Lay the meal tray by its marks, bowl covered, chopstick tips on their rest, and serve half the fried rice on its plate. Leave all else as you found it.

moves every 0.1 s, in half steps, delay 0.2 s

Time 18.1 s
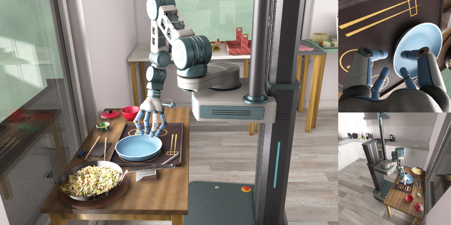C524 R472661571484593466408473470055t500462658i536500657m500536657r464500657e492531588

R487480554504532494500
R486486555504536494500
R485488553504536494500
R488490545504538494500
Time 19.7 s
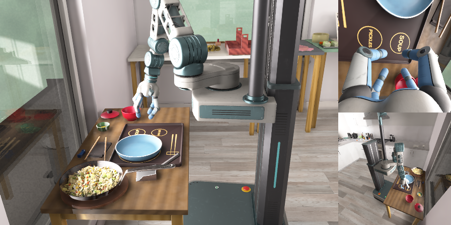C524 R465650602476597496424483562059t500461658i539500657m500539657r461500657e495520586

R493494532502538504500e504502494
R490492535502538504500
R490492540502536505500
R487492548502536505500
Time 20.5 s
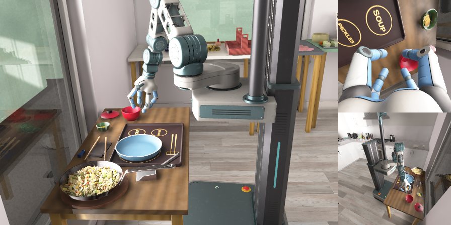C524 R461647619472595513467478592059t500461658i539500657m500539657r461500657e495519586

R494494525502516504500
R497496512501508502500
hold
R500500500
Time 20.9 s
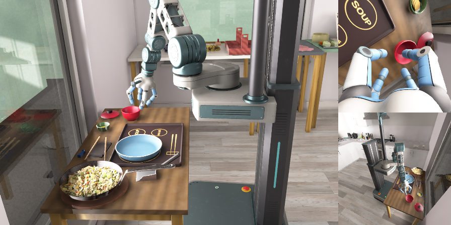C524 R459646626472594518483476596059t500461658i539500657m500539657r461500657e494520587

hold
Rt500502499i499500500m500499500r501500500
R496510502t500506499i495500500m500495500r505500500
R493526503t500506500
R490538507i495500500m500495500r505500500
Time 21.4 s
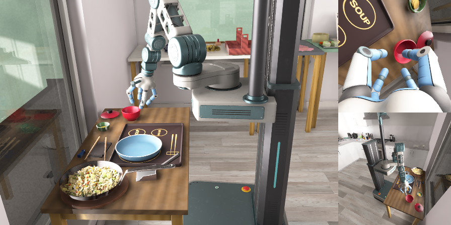C524 R459646626472594519483476596058t500462658i539500657m500539657r461500657e494520587

R490544507t500504500i495500500m500495500r505500500
R488546508t500505500i495500500m500495500r505500500
R488544508t500505500i495500500m500495500r505500500
R488538508t500505500i495500500m500495500r505500500
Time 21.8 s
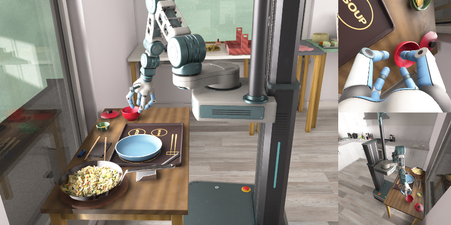C524 R457654628472594518483476596046t500468658i533500657m500533657r467500657e491525592

R490532507t500505500i495500500m500495500r505500500
R494522505t500505500i495500500m500495500r505500500
R497510503t500505500i495500500m500495500r505500500
Rt500505500i495500500m500495500r505500500
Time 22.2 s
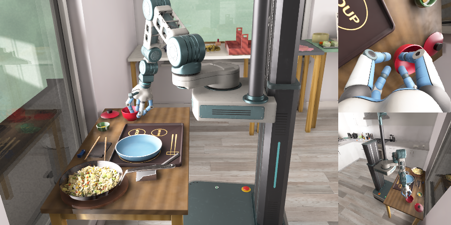C524 R454661629472594518483476596034t500474658i527500657m500527657r473500657e487532597

Rt500505500i495500500m500495500r505500500
Rt500505500i495500500m500495500r505500500
Rt500505500i495500500m500495500r505500500
Rt500505500i495500500m500495500r505500500
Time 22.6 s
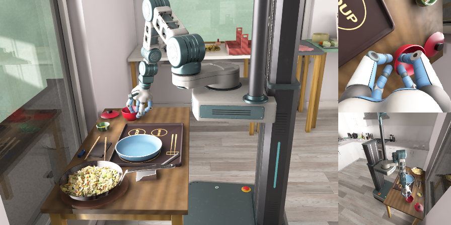C524 R454662629472594519483476596022t500480658i521500657m500521657r479500657e487533598

Rt500505500i495500500m500495500r505500500
Rt500506500i495500500m500495500r505500500
Rt500500499i495500500m500495500r505500500
Ri494500500m500494500r501500500
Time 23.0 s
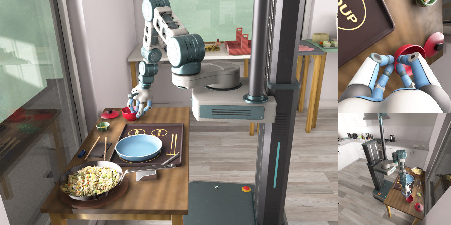C524 R454662629472594519483476596011t500486658i517500658m500516658r484500658e487533598

Rt500499499i493500499m500494499
Ri492500499m500493499r500500499
Ri492500499m500493499
Rt500506497i490500494m500490494r512500494
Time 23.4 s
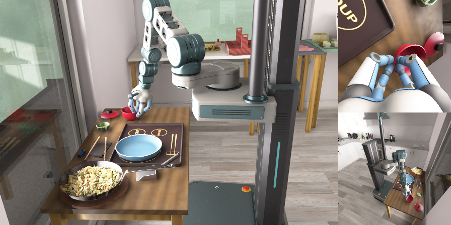C524 R454662629472594519483476596009t500485658i513500659m500513659r484500658e487533598

R502496499t500514492i480500486m500479486r523500487
R501482497t500520488i471500478m500470478r532500480
R503464492500498500500i471500479r529500481
R508454474500494500500
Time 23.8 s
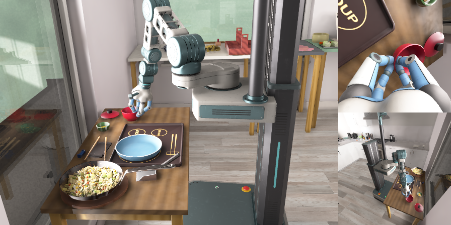C524 R454662629472594518483476596005t500486656i510500658m500511658r487500657e487533597

R516454449500488500500t500517490
R523464421500482500500e527464448
R529478405500478500500e527472448
R534492396500478500500e523480454
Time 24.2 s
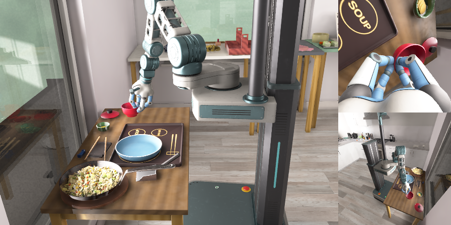C524 R457653622471594517478476594004t500487656i510500657m500510658r488500657e490525591

R533502399500478500500e518486463
R530512403498478501500e520500467
R527520415498480501500e524516465
R521528440500486500500e513522476
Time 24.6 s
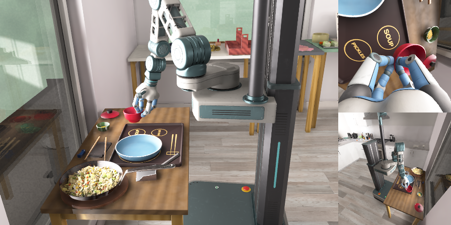C524 R463651600468594512463476590004t500487656i510500657m500510658r488500657e495520581

R512532464500492500500e499526498
R504534485e492530512
R502528495
R501514497
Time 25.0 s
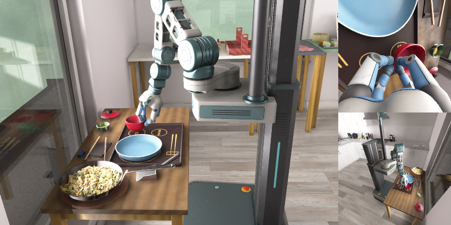C524 R467658589467594509455476586004t500487656i510500657m500510658r488500657e497524577

hold
hold
Rt500515491i474500482m500473481r525500484
Rt500507496i488500493m500487493r512500494
Rt500499500i501500500m500501500r499500500
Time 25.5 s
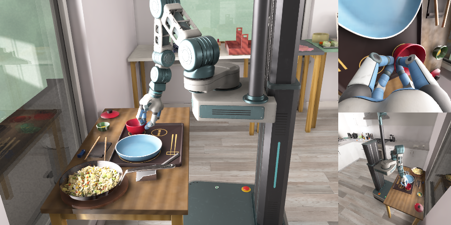C524 R467660589467594509455476586005t500487656i510500657m500510658r487500657e496528579

Rt500497500i503500500m500503500r497500500
R500500500t500496500i504500500m500504500r496500500
Rt500487500i516500499m500516499r488500499
Rt500472500i530500498m500530498r473500499
Rt500478501i527500499r476500500
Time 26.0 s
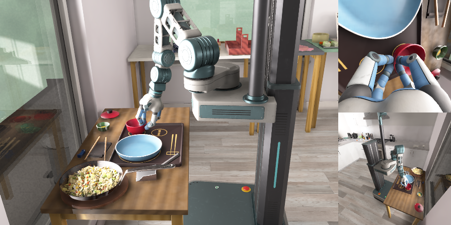C524 R467660589467594509455476586012t500483656i514500658m500514658r483500657e496528579

Rt500488500i516500499m500516499r485500500
Rt500499500i504500500m500504500r496500500
Rt500501501
R502488499
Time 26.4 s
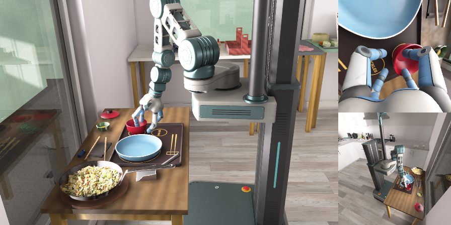C524 R467660589467594509455476586062t500460657i540500657m500541657r460500657e496528579

R503472501
R498458510
R487454519498500496500
R466458540497500493500
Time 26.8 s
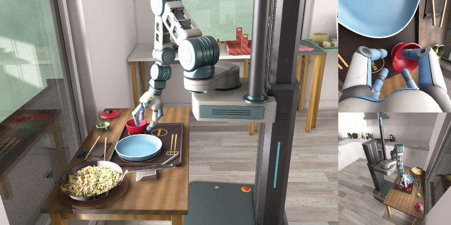C524 R467656589467594509455476586060t500460658i540500657m500540657r460500657e497525578

R443470563498500490500
R432482577497500488500
R427488580497500488500
R427494580497500488500
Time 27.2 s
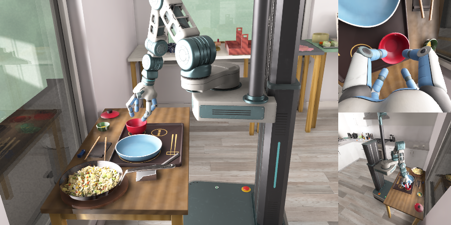C524 R459649599472596507454480586060t500460658i540500657m500540657r460500657e496519574

R427498580497500488500
R427500580497500488500
R427500580499500487500e449542539
R427500580499500487500
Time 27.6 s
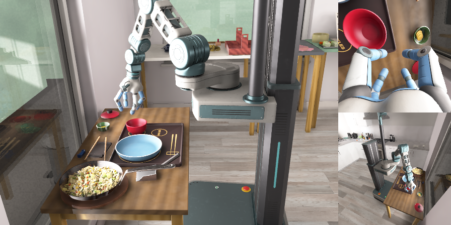C524 R444648615481598504452487587060t500460658i540500657m500540657r460500657e485524581

R427498580497500488500
R427498580498500490500
R427500580498500490500
R432498573498500490500
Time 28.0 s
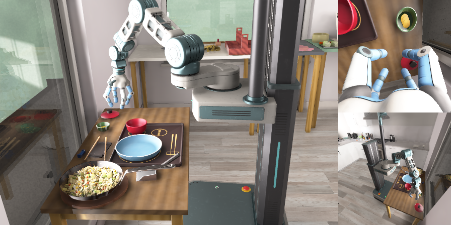C524 R429648632491600502451494587060t500460658i540500657m500540657r460500657e474533591

R439498568498500492500
R453498552499498494500
R466498536500500496500
R481498520
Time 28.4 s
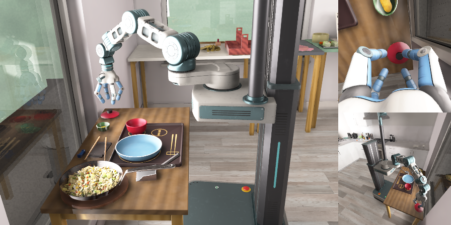C524 R416648646498600500451499587060t500460658i540500657m500540657r460500657e464545603

R493498508500500500500
hold
hold
R499516498t500503499i499500500m500499500r501500500
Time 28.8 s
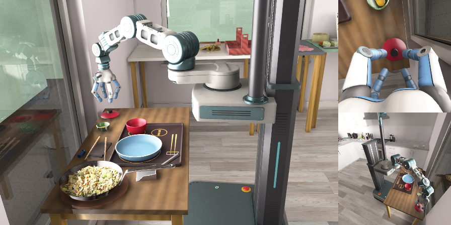C524 R413647650500600500451500587060t500460658i540500657m500540657r460500657e461551608

R499532498t500506499i496500500m500496500r504500500
R500546500
R500548500t500504500i496500500m500496500r504500500
R500548500t500504500i496500500m500496500r504500500
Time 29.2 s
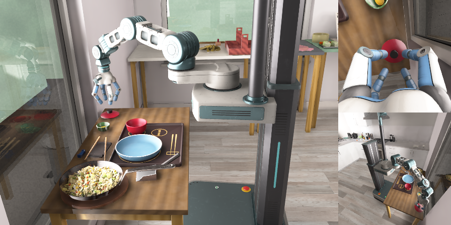C524 R412652650500600500451500587055t500464657i538500657m500538657r462500657e461552608

R500544500501500502500t500504500i496500500m500496500r504500500
R500540500t500504500i496500500m500496500r504500500
R499532498t500504500i496500500m500496500r504500500
R500518500t500504500i496500500m500496500r504500500
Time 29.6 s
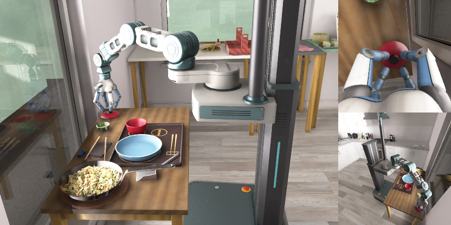C524 R412661650500600500451500587045t500469657i533500657m500533657r467500657e460558610

R500506500t500504500i496500500m500496500r504500500
R500500500t500504500i496500500m500496500r504500500
Rt500504500i496500500m500496500r504500500
Rt500504500i496500500m500496500r504500500
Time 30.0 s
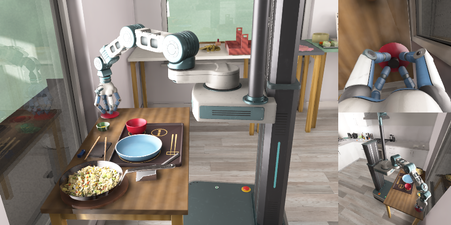C524 R412665650499600500451500587036t500474657i529500657m500529657r471500657e460561610

Rt500504500i496500500m500496500r504500500
Rt500504500i496500500m500496500r504500500
Rt500499500i496500500m500499500r504500500
Rt500501500i499500500m500499500r501500500
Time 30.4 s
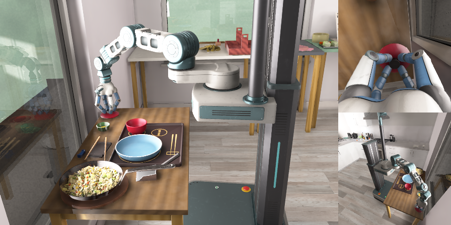C524 R412665650499600500451500587027t500479657i524500657m500525657r475500657e460561610

Rt500504498i496500498m500494497r505500497
Rt500508497i491500496m500489495r510500495
Ri490500495m500488495r512500495
Rt500505498i494500497m500492497r507500497
hold
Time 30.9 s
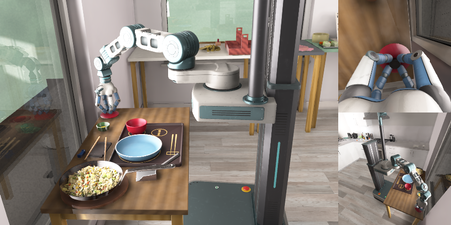C524 R412665650499600500451500587025t500480657i522500657m500524657r477500657e460561610

R500496500
R502484499e504496489
R503466497e505480487
R510450484
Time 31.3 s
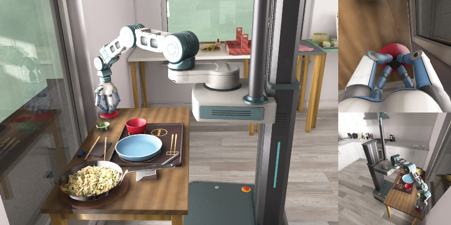C524 R412664650499600500451500587025t500480657i522500656m500524657r477500657e460561610

R522440470500498500500
R535434451500496500500
R546434437501494497500i493500497m500491496r508500496
R556448426501492497500t500506497i492500497m500490496r509500496
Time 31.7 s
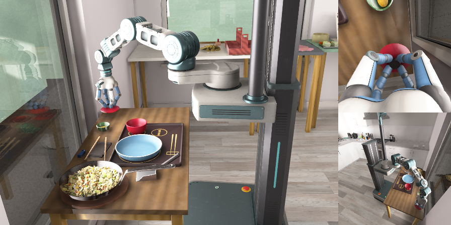C524 R415654645499600500450499587025t500480657i522500656m500524657r477500657e462553606

R560464420499494498500t500507497i491500496m500489495r510500496
R562480414499494498500
R564492414499492498500
R566498413499492498500t500506498i493500497m500491497r508500497
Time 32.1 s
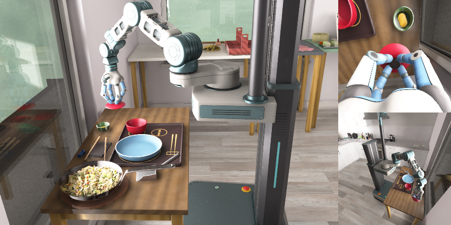C524 R427644630499600501446499584025t500480657i521500656m500524657r477500657e468536593

R566500413499494498500t500504498i495500498m500493497r506500497
R566500413499494498500
R564502414499492498500t500505498i494501498m500492497r507501497
R561506417499492498500i495501498e535474447
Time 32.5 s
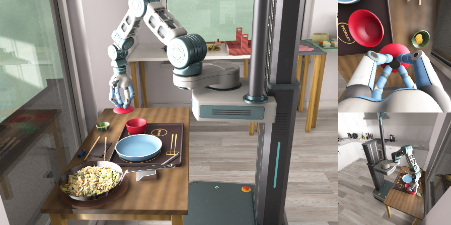C524 R441644611499600501442499581025t500480657i522500656m500524657r477500657e476526580

R557510423499494498500e529486454
R542516443499496498500
R526524466
R512530483
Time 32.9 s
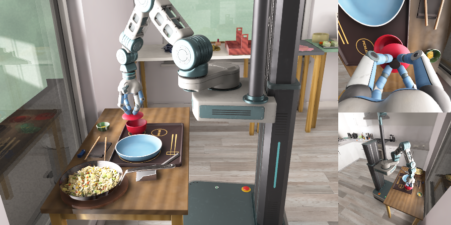C524 R453645595499600501438499578025t500480657i522500657m500524657r477500657e483520569

R505528491
R503518497
hold
Ri494501498r506501498
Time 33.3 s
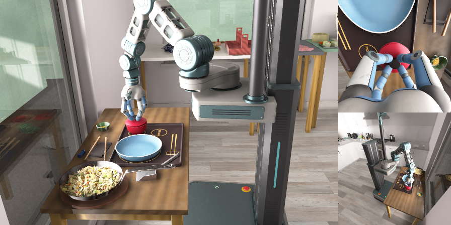C524 R455651591500600500437500578025t500480657i522500657m500524657r477500657e483522569

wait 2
Rt500502499i497500499m500496499r503500499
Rt500500499i501500500m500499500r500500499
Rt500498500i502500500m500502500r498500500
Rt500496500i504500500m500504500r496500500
Rt500488500i511500500m500511500r489500500
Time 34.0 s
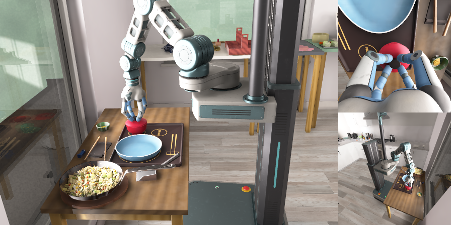C524 R455651591500600500437500578027t500479657i523500657m500525657r476500657e482523569

Rt500482500i515500500m500516500r485500500
Rt500486500m500511500r488500500
Ri508500500
hold
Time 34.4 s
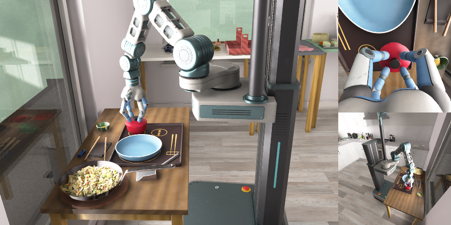C524 R455651591500600500437500578053t500464657i534500657m500536658r465500657e482523569

hold
R500492500
R498476501
R492464493
R479462483500498500500
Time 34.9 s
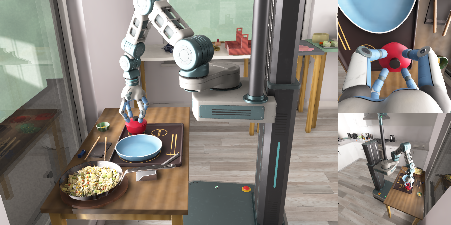C524 R455651591500600500437500578060t500460657i539500657m500539657r460500657e482522569

R461474467
R437492450
R423508438
R417514435
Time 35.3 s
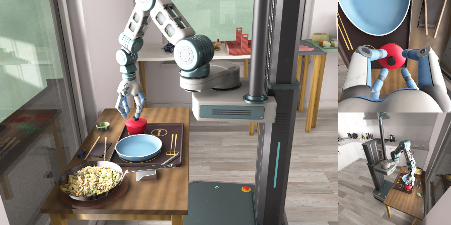C524 R451644588500600500437499577060t500460657i539500657m500539657r460500657e484519564

R419514434
R418512432
R418510432
R417508435
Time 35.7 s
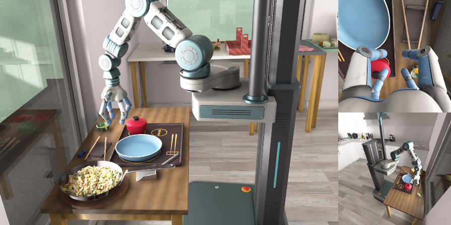C524 R435646575500600500437500577060t500460657i539500657m500539657r460500657e475524557

R417510435499498503500
R417512435e464546466
R423514438
R433514445
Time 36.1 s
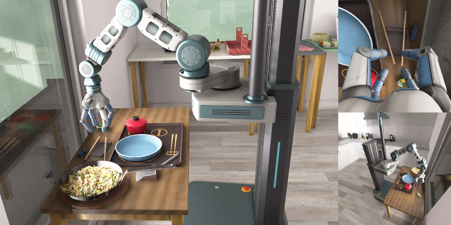C524 R417648561500600500436500577060t500460657i539500657m500539657r460500657e466531549

R448514458
R462510469
R476506480
hold
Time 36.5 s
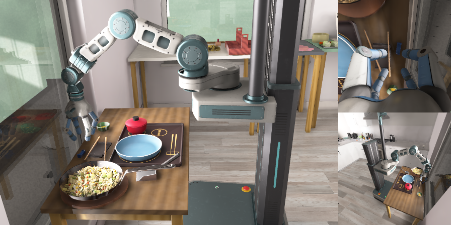C524 R403651549500600500436500577060t500460657i539500657m500539657r460500657e459540544

hold
hold
hold
R500516500499502498500t500504500i496500500m500495500r504500500
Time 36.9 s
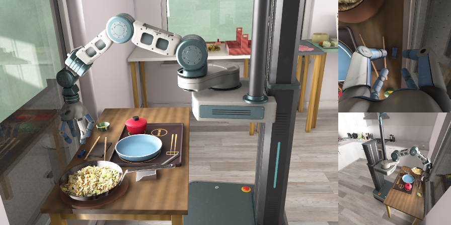C524 R400652547500600500436500577060t500460657i539500657m500539657r460500657e458543543

R499532503
R499546503500502500500t500504500m500495500
R498548501500502500500t500504500i496500500m500495500r504500500
R498548501t500504500i496500500m500495500r504500500
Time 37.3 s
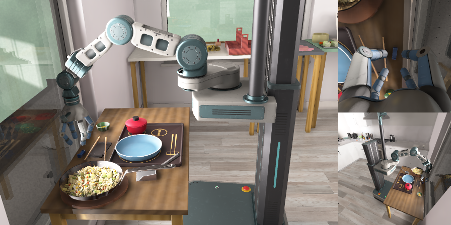C524 R400655547500600500437500577054t500463657i537500657m500536657r463500657e456545543

R499544503500502500500t500504500m500495500
R500538500t500504500i496500500m500495500r504500500
R500532500t500504500i496500500m500495500r504500500
R500520500t500504500m500495500
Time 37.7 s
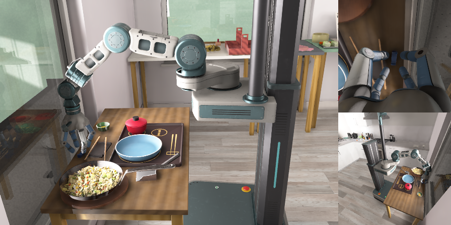C524 R400665547501600500438501578044t500468657i533500657m500531657r467500657e454552544

Rt500504500i496500500m500495500r504500500
Rt500504500i496500500m500495500r504500500
Rt500504500m500495500
Rt500504500i496500500m500495500r504500500
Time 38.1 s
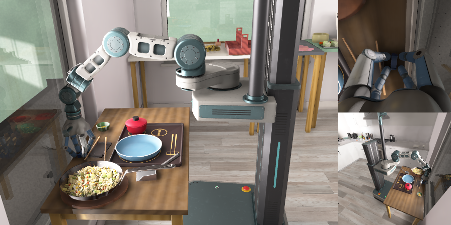C524 R400669547500600500438500578034t500473657i529500657m500525657r471500657e453555544

Rt500504500i496500500m500495500r504500500
Rt500504501m500499500r499500501
Rt500499500i496500500
Rt500499500i496500500m500500499
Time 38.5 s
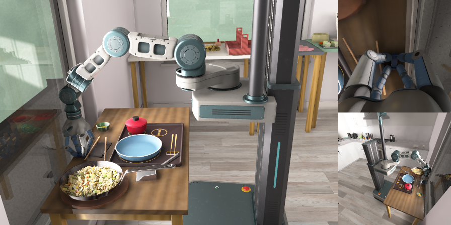C524 R400669547500600500438500578024t500477657i524500657m500521658r475500657e453555544

Ri495500500
Ri498500500
Rt500505498i494500497m500492497r508500497
Rt500509496i488500494m500486494r515500494
Rt500513494i482500491m500481491r520500491
R500498500t500511495m500484492
